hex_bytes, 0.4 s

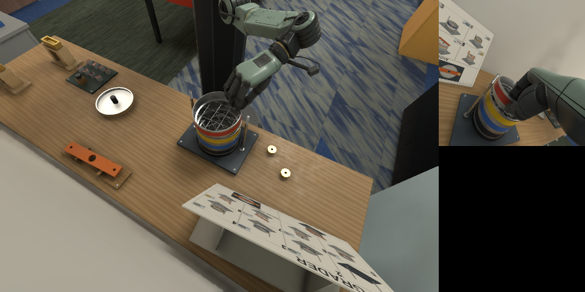R 66 482 425, -33 93 -17, -80 -37 -47, 0, tips 20 47 148, 27 66 150, 6 63 149, -16 69 145. Base. Camera 656, 0 87 50, 100 0 0

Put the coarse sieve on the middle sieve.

7FD7998867007F7805FFF800800800800800800800800800800800800800800800
